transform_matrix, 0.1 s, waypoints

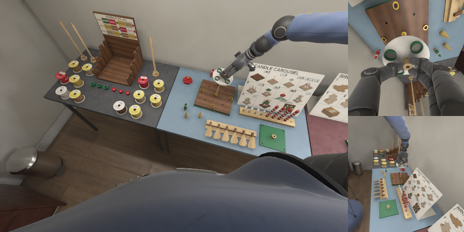R 753 -417 254, 25 36 -90, -71 70 9, 11, tips 0 -17 175, 15 17 177, -15 17 177. Base. Camera 121 -18 931, 48 -6 -88, -12 -99 -1
matrix: -0.664 -0.706 0.247 0.753 -0.615 0.703 0.357 -0.417 -0.425 0.085 -0.901 0.254; gripper: 0.011; thumb: 0.000 -0.017 0.175; index: 0.015 0.017 0.177; middle: -0.015 0.017 0.177
base: 0.000 0.000 0.000

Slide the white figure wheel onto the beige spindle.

matrix: -0.664 -0.706 0.248 0.753 -0.616 0.704 0.355 -0.417 -0.425 0.083 -0.901 0.253; gripper: 0.000; thumb: 0.000 -0.010 0.172; index: 0.015 0.012 0.175; middle: -0.015 0.010 0.175
